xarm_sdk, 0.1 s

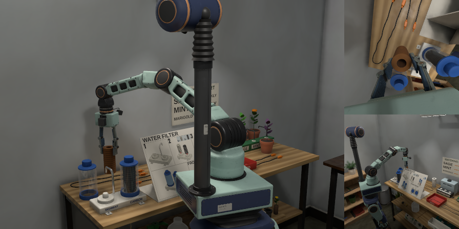R 603 327 196, -1 -1 -100, -67 -74 1, 55. Base. Camera -1157 584 777, 93 -30 -23, -31 -95 -1
arm.set_servo_cartesian([602.7, 326.8, 195.7, 179.2, -0.1, -42.0])
arm.set_gripper_position(339)
base.move(0.0, 0.0, 0.0)

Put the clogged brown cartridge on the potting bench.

arm.set_servo_cartesian([611.8, 325.6, 148.7, 179.6, -0.4, -41.9])
arm.set_gripper_position(304)
